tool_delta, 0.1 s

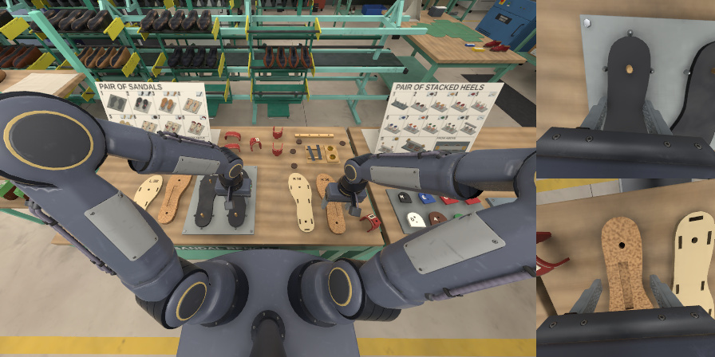R 245 594 279, 0 100 -1, -100 0 4, 76. L -111 598 303, 0 100 1, -100 0 5, 56. Base. Head 0 56. Camera 627, 0 83 56, 100 0 0

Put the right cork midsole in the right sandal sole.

R500499512500500500500 L500500506500500500490 B500500500
